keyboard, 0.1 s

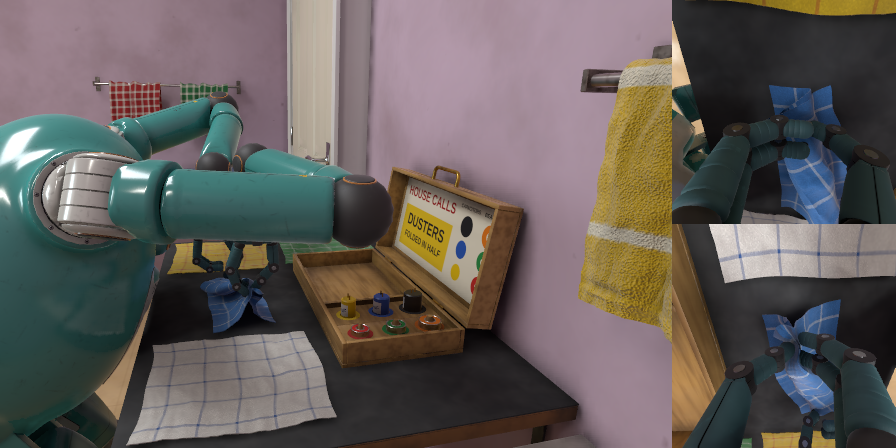R -145 343 832, 0 100 0, -97 0 -26, 0, tips 0 4 144, 12 23 146, -12 19 145. L -269 375 972, -6 100 -2, 97 6 24, 0, tips 0 33 141, 12 17 119, -12 17 119. Base. Camera 413, 0 25 97, 100 -2 0

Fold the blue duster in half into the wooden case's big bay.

R> x1 L> f4
